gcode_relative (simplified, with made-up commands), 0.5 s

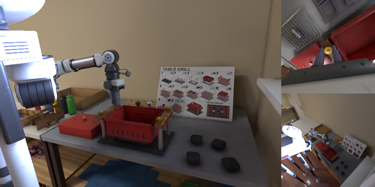R 586 23 145, 0 0 -100, -8 -100 0, 25. Base. Camera 34 -621 423, 73 63 -28, 64 -77 -6

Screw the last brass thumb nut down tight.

G91 G1 X0.4 Y0.3 Z0.9 A0.0 B0.0 C-35.8 S39.6
